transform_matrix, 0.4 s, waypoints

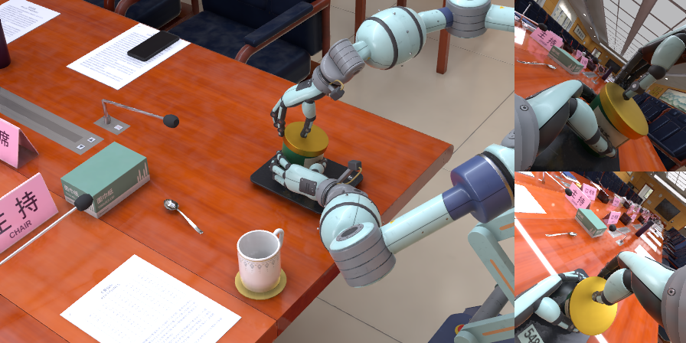R 605 182 895, -1 -1 -100, 93 38 -1, 36, tips 16 36 125, 20 85 128, 4 88 126, -12 92 122. L 601 184 819, 61 -75 -25, -79 -60 -14, 87, tips 13 8 124, 21 -95 127, 5 -94 126, -12 -92 122. Camera -331 1417 2041, 51 -59 -63, -78 -62 -5
right matrix: -0.375 0.927 -0.008 0.605 0.927 0.375 -0.006 0.182 -0.002 -0.009 -1.000 0.895; gripper: 0.036; thumb: 0.016 0.036 0.125; index: 0.020 0.085 0.128; middle: 0.004 0.088 0.126; ring: -0.012 0.092 0.122
left matrix: 0.049 -0.792 0.609 0.601 -0.283 -0.596 -0.752 0.184 0.958 -0.136 -0.253 0.819; gripper: 0.087; thumb: 0.013 0.008 0.124; index: 0.021 -0.095 0.127; middle: 0.005 -0.094 0.126; ring: -0.012 -0.092 0.122

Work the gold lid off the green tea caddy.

right matrix: -0.375 0.927 -0.007 0.603 0.927 0.375 -0.006 0.181 -0.003 -0.008 -1.000 0.901; gripper: 0.057; thumb: 0.015 0.009 0.124; index: 0.021 0.085 0.125; middle: 0.004 0.084 0.125; ring: -0.013 0.085 0.121
left matrix: 0.055 -0.790 0.611 0.602 -0.280 -0.600 -0.750 0.186 0.959 -0.130 -0.254 0.818; gripper: 0.073; thumb: 0.016 -0.025 0.127; index: 0.020 -0.083 0.129; middle: 0.004 -0.081 0.125; ring: -0.012 -0.088 0.122
